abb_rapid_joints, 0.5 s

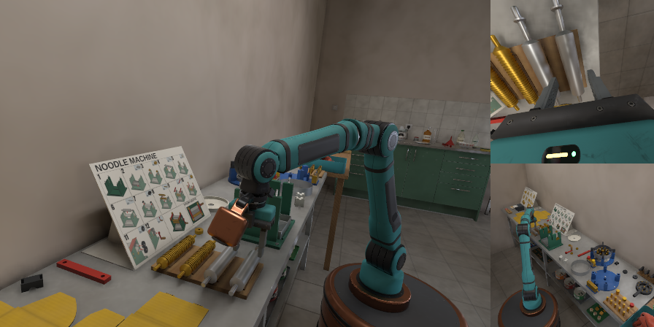R joints -55 22 78 0 79 -33, 528 671 90, 0 0 -100, -100 3 0, 56. Base. Camera 363 1311 455, 28 -94 -21, -95 -30 8
MoveAbsJ [-55.2,22.3,78.2,-0.2,79.5,-33.0], vmax, fine, tool0;
g_MoveTo 56.1;
Set_base [0.0,0.0,0.0];

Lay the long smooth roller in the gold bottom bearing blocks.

MoveAbsJ [-55.2,23.1,82.8,-0.2,74.0,-33.0], vmax, fine, tool0;
Set_base [0.1,0.0,0.0];
